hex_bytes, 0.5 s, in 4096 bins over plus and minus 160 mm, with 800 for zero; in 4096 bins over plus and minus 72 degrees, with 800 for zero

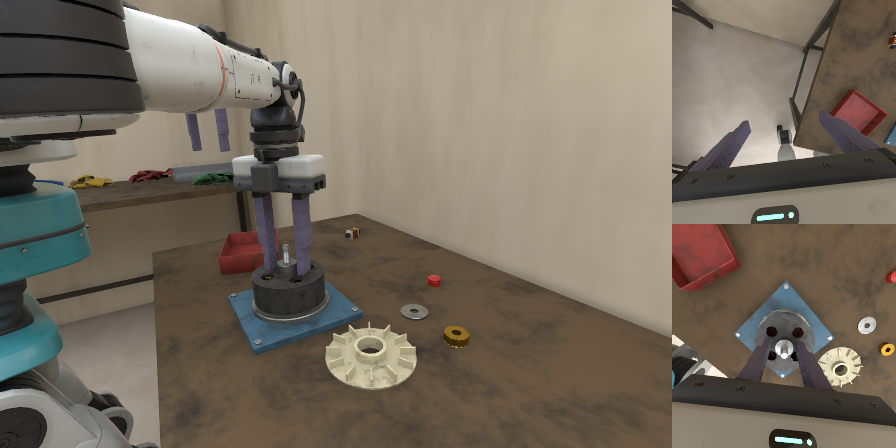R -87 211 497, 0 100 0, 92 0 -39, 48. L -351 53 968, 0 100 0, 78 0 -63, 128. Base. Camera 292, -1 29 96, 100 5 0

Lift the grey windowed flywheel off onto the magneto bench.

8007FD805800800800FF6800800800800800800000800800800
